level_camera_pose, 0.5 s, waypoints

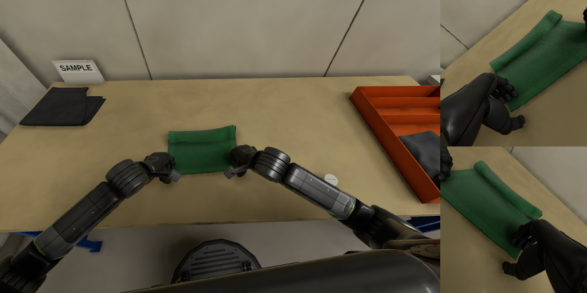R 63 570 323, -10 99 2, -31 -5 95, 38, tips 15 20 125, 21 73 125, 4 73 125, -12 74 122, -27 76 109. L -176 571 299, 10 99 4, -3 5 -100, 38, tips 15 -20 124, 22 -73 125, 4 -72 125, -13 -74 122, -28 -76 109. Base. Head -8 52. Camera 586, 0 81 59, 100 0 0
R516643331490599502469495595038t500500500i500500500m500500500r500500500l500500500 L456643325510599504497505400038t500500500i500500500m500500500r500500500l500500500 B500500500 E500500

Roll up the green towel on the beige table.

R516644331490599501469496595020t500509500i500489501m500493500r500490500l500489500 L456644325510599503497504400026t500492500i500505500m500501500r500510500l500510500
